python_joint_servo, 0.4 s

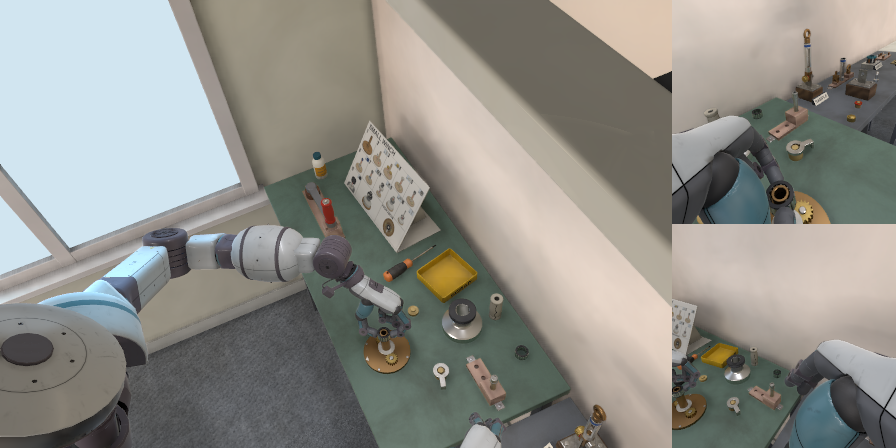R joints 48 57 -22 125 73 -70 40, 595 -194 316, -12 45 -88, 97 26 0, 119, tips 21 -14 152, 30 130 154, 6 130 155. L joints 44 52 -38 107 74 -54 9, 625 186 91, -20 -35 -91, -87 50 0, 15, tips 25 -33 133, 26 -82 136, 9 -55 79. Torso joints 514. Camera 399 -511 1438, 15 62 -77, 90 -40 -15
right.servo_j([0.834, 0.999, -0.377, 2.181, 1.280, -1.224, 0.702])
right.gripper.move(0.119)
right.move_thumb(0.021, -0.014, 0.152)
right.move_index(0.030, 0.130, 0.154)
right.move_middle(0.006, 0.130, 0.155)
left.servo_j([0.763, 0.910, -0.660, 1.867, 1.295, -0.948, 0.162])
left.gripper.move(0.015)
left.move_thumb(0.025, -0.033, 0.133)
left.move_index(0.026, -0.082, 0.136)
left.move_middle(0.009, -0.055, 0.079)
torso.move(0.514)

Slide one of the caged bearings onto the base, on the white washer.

left.servo_j([0.725, 0.880, -0.678, 1.809, 1.279, -0.897, 0.106])
left.gripper.move(0.000)
left.move_thumb(0.025, -0.037, 0.132)
left.move_index(0.027, -0.076, 0.134)
left.move_middle(0.009, -0.055, 0.078)
